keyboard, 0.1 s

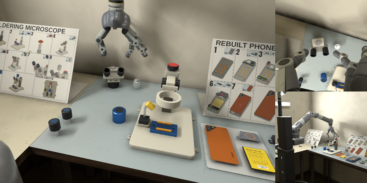R -81 236 793, -2 99 14, 100 2 2, 81, tips 0 -53 176, 30 124 157, 0 51 178, -30 124 157. Base. Camera 407, 3 47 88, 100 -5 0

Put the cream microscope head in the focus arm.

> a5 f7 w5 q3
